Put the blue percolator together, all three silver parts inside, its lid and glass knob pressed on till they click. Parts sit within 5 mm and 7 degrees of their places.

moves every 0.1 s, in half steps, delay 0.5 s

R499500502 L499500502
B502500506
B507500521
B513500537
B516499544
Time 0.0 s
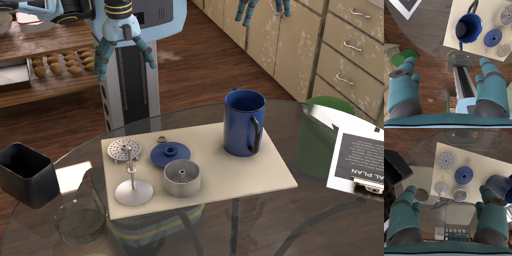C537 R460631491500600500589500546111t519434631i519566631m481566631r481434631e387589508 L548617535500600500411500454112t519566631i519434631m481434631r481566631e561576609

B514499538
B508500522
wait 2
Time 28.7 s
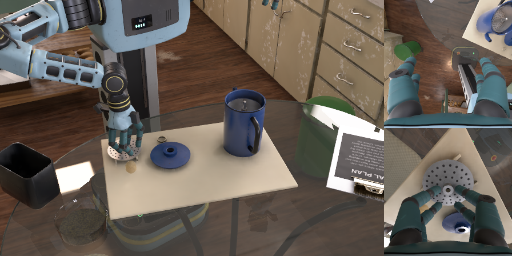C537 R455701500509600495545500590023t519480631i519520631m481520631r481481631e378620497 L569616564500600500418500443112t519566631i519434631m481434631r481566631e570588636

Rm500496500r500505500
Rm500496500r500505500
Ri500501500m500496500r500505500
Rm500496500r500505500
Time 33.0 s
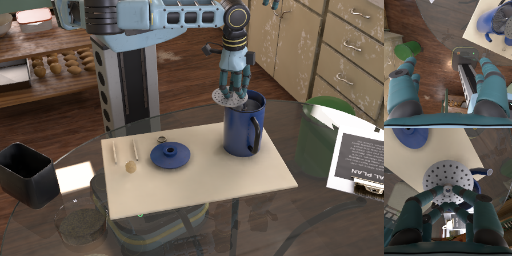C537 R535660507507600497544500590014t519485631i519515631m481507631r481496631e456603504 L569617564500600500418500443112t519566631i519434631m481434631r481566631e570587636

Rt500502499m500496498r500504498
Rt500503499
Ri500495499
R496498499
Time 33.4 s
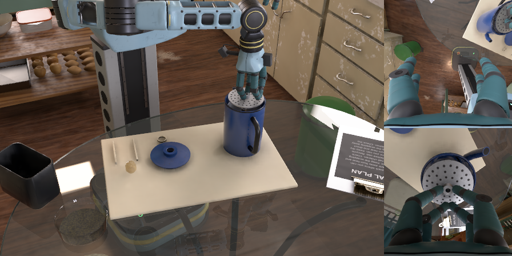C537 R541661507508600496545500590014t519485631i519515631m481507631r481496631e459604506 L569617564500600500418500443112t519566631i519434631m481434631r481566631e570587636

hold
hold
R496502501
R494506500
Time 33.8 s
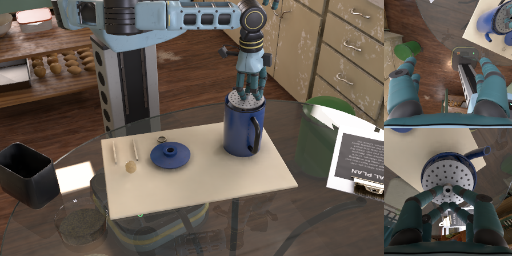C537 R541661507509600496545500590015t519484631i519516631m481508631r481495631e459604506 L569617564500600500418500443112t519566631i519434631m481434631r481566631e570587636

R494510500
R494512500
R496512501
R497514501
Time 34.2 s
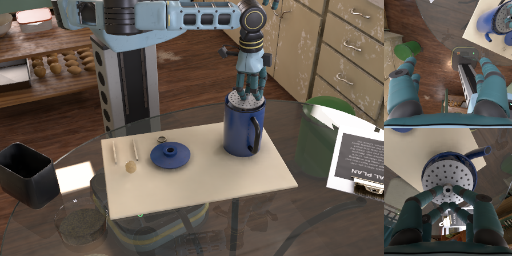C537 R541661507509600496545500590015t519484631i519516631m481508631r481495631e459604506 L569617564500600500418500443112t519566631i519434631m481434631r481566631e570587636

R497514501
R497514501
R496514501
R496514501
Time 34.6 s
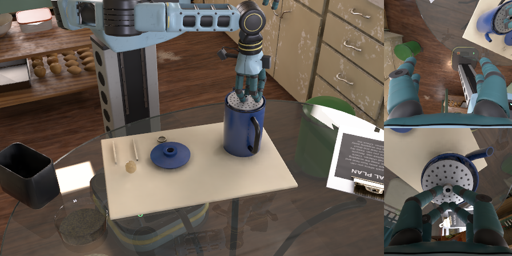C537 R541663506509600495545500590015t519484631i519516631m481508631r481495631e459605506 L569617564500600500418500443112t519566631i519434631m481434631r481566631e570587636

R496514501
R497514501
R497510501
R497506501
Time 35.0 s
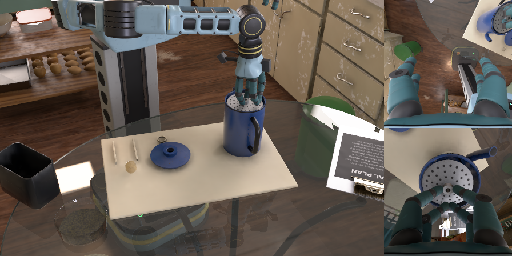C537 R541665507509600495545500590015t519484631i519516631m481508631r481495631e459606505 L569617564500600500418500443112t519566631i519434631m481434631r481566631e570587636

hold
hold
Rt500502500i500496499m500497499r500504499
R498498499t500501500i500499500m500499500r500501500
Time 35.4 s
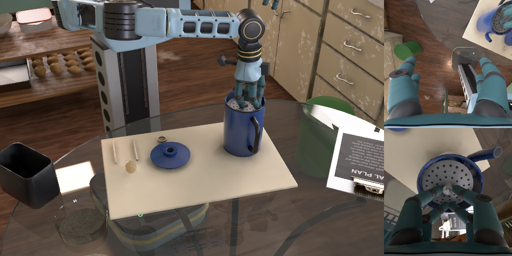C537 R541668507509600496545500590015t519484631i519516631m481508631r481495631e459607505 L569617564500600500418500443112t519566631i519434631m481434631r481566631e570587636

Rt500499500i500501500m500501500r500499500
Rt500497500i500504500m500503500r500497500
Rt500495500i500505500m500504500r500495500
Rm500504500
Rt500501500
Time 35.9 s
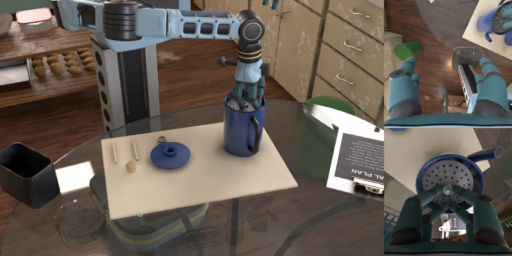C537 R541668507509600496545500590015t519484631i519516631m481508631r481495631e459607505 L569617564500600500418500443112t519566631i519434631m481434631r481566631e570587636

hold
R494486500t500493500i500511500m500516500r500482500
R492464499t500488500i500513500m500518500r500479500
R475450498i500509500m500516500
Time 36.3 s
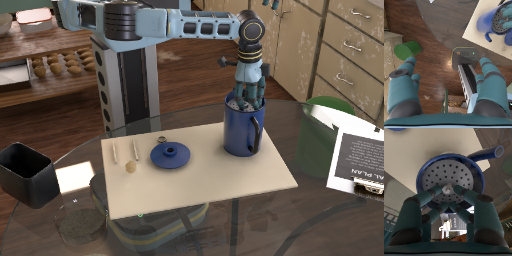C537 R541668506509600496545500590021t519481631i519519631m481510631r481493631e459607505 L569617564500600500418500443112t519566631i519434631m481434631r481566631e570587636

R451450494501500503500
R418460486
R389470478502500505500
R367484475502500505500
